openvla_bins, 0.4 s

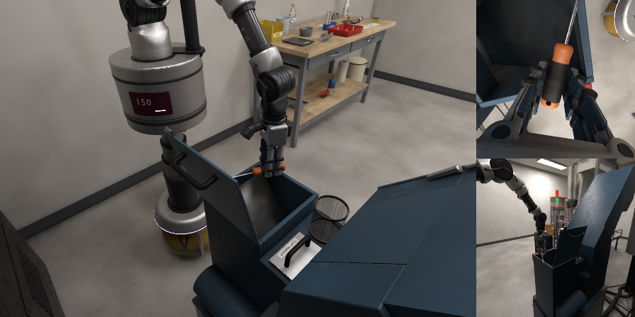R 98 22 807, 2 79 61, -24 -59 77, 32. Camera 1485, -2 -79 -61

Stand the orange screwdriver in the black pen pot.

136 107 98 113 159 127 0
